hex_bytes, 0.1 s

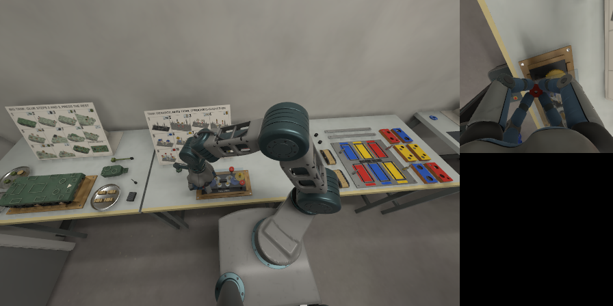R -117 659 289, 0 100 0, 84 0 54, 20, tips 0 -20 156, 19 0 157, 0 19 157, -19 0 157. Base. Camera 754, 0 82 58, 100 0 0

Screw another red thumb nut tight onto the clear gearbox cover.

7FF8047FE7FE7FDA67F678007DA80D83A8008138008348147B880081A800800800
